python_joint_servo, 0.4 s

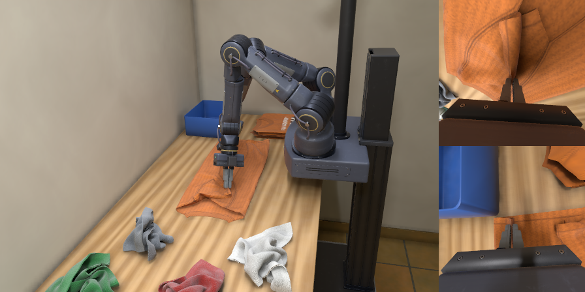R joints -39 75 -49 106 -1 9 113, 484 -248 31, 23 -42 -88, -97 1 -26, 4. L joints -18 56 -14 118 -67 34 18, 377 224 37, 0 40 -92, -83 -51 -22, 4. Torso joints 570. Base. Camera 26 1501 809, 26 -87 -41, -96 -26 -5
right.servo_j([-0.674, 1.305, -0.860, 1.852, -0.018, 0.160, 1.974])
right.gripper.move(0.004)
left.servo_j([-0.307, 0.981, -0.250, 2.053, -1.169, 0.593, 0.311])
left.gripper.move(0.004)
torso.move(0.570)
base.move(0.000, 0.000, 0.000)

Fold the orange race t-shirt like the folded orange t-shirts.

right.servo_j([-0.681, 1.317, -0.865, 1.855, -0.014, 0.152, 1.981])
right.gripper.move(0.000)
left.servo_j([-0.307, 0.987, -0.252, 2.052, -1.172, 0.587, 0.319])
left.gripper.move(0.005)
